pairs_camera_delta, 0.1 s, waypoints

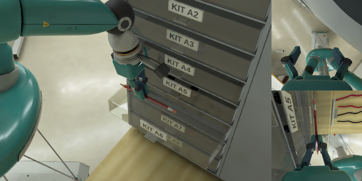R 14 3 799, 22 65 73, -59 68 -43, 6. L -52 -267 798, 1 71 71, -3 71 -71, 96. Camera 857, -1 -70 -71

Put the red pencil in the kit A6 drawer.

R: position x=+10 y=+14 z=+14 grip=-6 | L: position x=+0 y=+0 z=+0
